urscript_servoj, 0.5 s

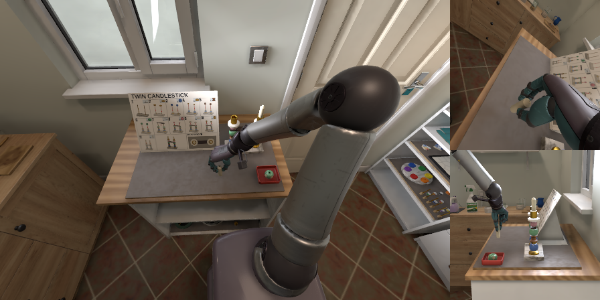R joints 22 31 31 118 40 33 -111, 424 141 108, 0 0 -100, 14 99 0, 13, tips 15 32 124, 24 60 125, 6 59 125, -10 41 58, -21 40 53. Torso joints 704. Base. Head -4 52. Camera 17 148 753, 62 -4 -78, -7 -100 0
servoj([0.3854, 0.5348, 0.5449, 2.0508, 0.6898, 0.5829, -1.9357])
rq_move(221)
set_thumb([0.015, 0.032, 0.124])
set_index([0.024, 0.060, 0.125])
set_middle([0.006, 0.059, 0.125])
set_ring([-0.010, 0.041, 0.058])
set_little([-0.021, 0.040, 0.053])
set_torso([0.704])
set_base([0.000, 0.000, 0.0000])
set_head([-0.0712, 0.9006])

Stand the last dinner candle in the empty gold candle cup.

servoj([0.3529, 0.3793, 0.4189, 1.7744, 0.6050, 0.8420, -1.5490])
rq_move(255)
set_thumb([0.016, 0.041, 0.121])
set_index([0.023, 0.054, 0.123])
set_middle([0.006, 0.055, 0.123])
set_ring([-0.011, 0.042, 0.056])
set_little([-0.021, 0.042, 0.051])
set_base([0.000, 0.000, -0.0001])
